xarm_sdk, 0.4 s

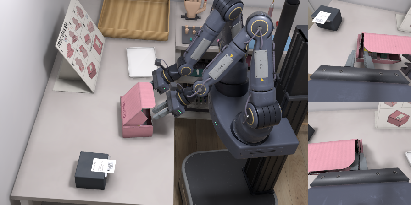R 486 -90 102, 78 -3 -63, -5 -100 -1, 2. L 453 78 133, 76 -4 -64, -5 -100 0, 24. Base. Camera 705 1253 1393, -14 -69 -71, -99 15 5
right.set_servo_cartesian([486.0, -89.8, 102.2, -179.2, -51.3, -3.4])
right.set_gripper_position(13)
left.set_servo_cartesian([453.5, 78.3, 132.5, 180.0, -49.9, -3.0])
left.set_gripper_position(183)
base.move(0.0, 0.0, 0.0)

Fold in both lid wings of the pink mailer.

right.set_servo_cartesian([486.3, -89.4, 101.5, -179.1, -51.2, -3.6])
right.set_gripper_position(3)
left.set_servo_cartesian([450.5, 101.6, 147.9, 182.9, -40.2, -19.6])
